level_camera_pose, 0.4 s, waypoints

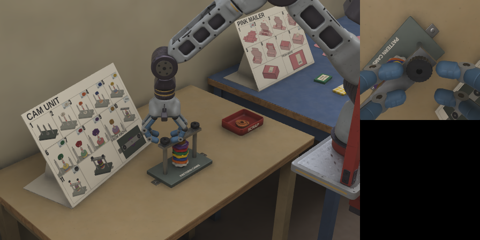R -41 840 1368, 0 100 0, -100 0 -4, 34, tips 18 -25 131, 18 25 131, -18 24 131, -18 -25 131. Base. Camera 1746, 0 49 87, 100 -1 0
R490710592500600500400500496034t500500500i500500500m500500500r500500500 B500500500

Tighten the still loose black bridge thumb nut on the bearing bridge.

R486710590500600499449500414034
